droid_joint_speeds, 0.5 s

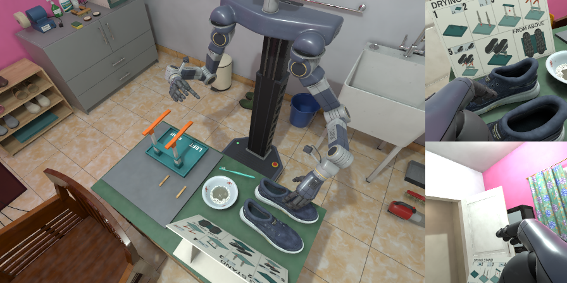R joints 70 23 -58 110 109 -59 -19, 443 -104 370, 10 96 -26, 71 11 69, 96, tips 15 -12 123, 21 104 125, 4 107 125, -12 107 122, -28 104 102. L joints 92 46 -68 87 72 -70 -5, 460 419 137, 6 -42 -91, -99 -14 0, 96, tips 15 10 123, 21 -100 126, 4 -105 125, -12 -105 122, -28 -103 103. Torso joints 681. Base. Camera 954 459 1039, -45 -40 -80, -62 78 -5

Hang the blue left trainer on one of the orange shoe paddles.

[-0.60, 0.33, 0.23, -0.30, 0.49, -0.09, -1.25, 0.00, 0.000, 0.000, 0.000, 0.000, 0.000, 0.000, 0.000, 0.000, 0.000, 0.000, 0.000, 0.000, 0.000, 0.000, 0.000, 0.00, 0.00, 0.00, 0.00, 0.00, 0.00, 0.00, 0.00, 0.000, 0.000, 0.000, 0.000, 0.000, 0.000, 0.000, 0.000, 0.000, 0.000, 0.000, 0.000, 0.000, 0.000, 0.000, 0.000, 0.000, 0.000, 0.000]
